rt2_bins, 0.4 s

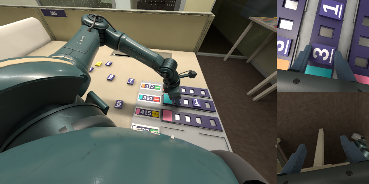R 551 -296 111, 1 -1 -100, -85 -53 0, 72. L 458 107 45, 28 -36 -89, -84 -53 -6, 48. Base. Head 42 49. Camera 87 52 462, 48 44 -76, 67 -74 0

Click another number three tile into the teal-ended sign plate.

0 128 128 128 128 128 128 89 128 129 122 119 137 128 168 128 128 128 128 128
